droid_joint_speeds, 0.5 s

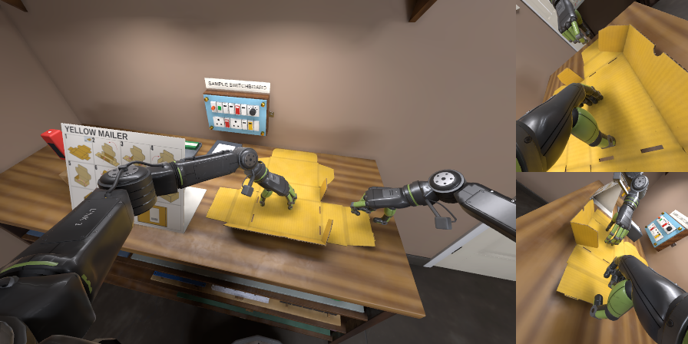R joints 73 51 -90 71 129 -58 -79, 521 -242 47, 2 12 -99, 15 98 12, 23, tips 18 21 107, 16 75 108, 6 44 74, -10 40 66, -21 39 59. L joints 70 25 -86 68 102 -51 -50, 541 41 16, 1 0 -100, -14 99 0, 80, tips 12 0 124, 21 -96 126, 4 -94 124, -12 -97 122, -28 -97 106. Torso joints 455. Base. Head 12 43. Camera 102 15 589, 71 15 -69, 20 -98 0

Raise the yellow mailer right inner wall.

[-0.16, -0.08, 0.01, -0.19, 0.06, 0.03, -0.21, 0.75, 0.000, 0.000, 0.000, 0.000, 0.000, 0.000, 0.000, 0.000, 0.000, 0.000, 0.000, 0.000, 0.000, 0.000, 0.000, 0.00, 0.01, 0.00, 0.01, 0.00, 0.00, 0.00, 0.14, 0.000, 0.000, 0.000, 0.000, 0.000, 0.000, 0.000, 0.000, 0.000, 0.000, 0.000, 0.000, 0.000, 0.000, 0.000, -0.001, 0.000, 0.000, 0.000, 0.00, 0.00]
